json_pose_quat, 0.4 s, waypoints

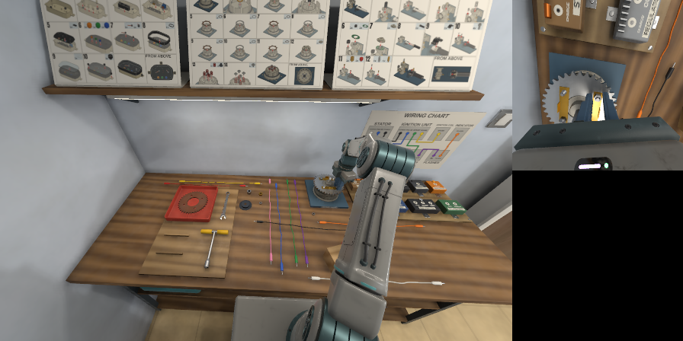R 660 -227 100, -1 0 -100, -97 -24 1, 18. Base. Head 2 41. Camera 7 153 760, 75 3 -66, 4 -100 0
{"arm": {"position": [0.660, -0.227, 0.100], "rotation": [0.003, 0.787, -0.617, -0.001], "gripper": 0.018}, "base": [0.000, 0.000, 0.000], "head": [0.040, 0.719]}

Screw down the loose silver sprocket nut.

{"arm": {"rotation": [0.003, 0.855, -0.518, -0.001], "gripper": 0.002}, "base": [0.000, 0.000, -0.001]}
